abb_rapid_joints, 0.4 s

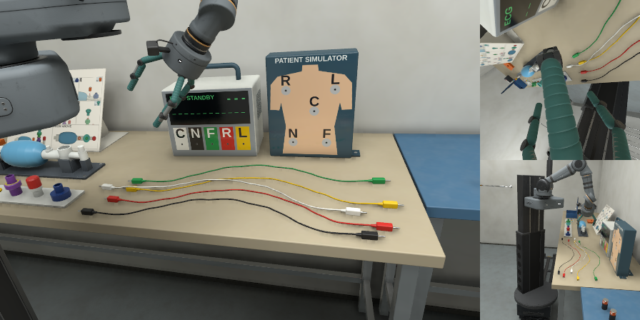R joints 30 -63 50 115 -100 -56 117, 339 245 213, -47 49 -73, 58 -44 -68, 128. Torso joints 912. Base. Camera 128 -581 432, 43 79 -43, 86 -51 -8
MoveAbsJ [30.5,-62.6,50.4,115.2,-100.4,-55.8,117.5], vmax, fine, tool0;
g_MoveTo 128.0;
Set_torso [912.1];
Set_base [0.0,0.0,0.0];

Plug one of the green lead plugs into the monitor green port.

MoveAbsJ [33.0,-62.7,52.5,113.6,-104.7,-60.5,121.9], vmax, fine, tool0;
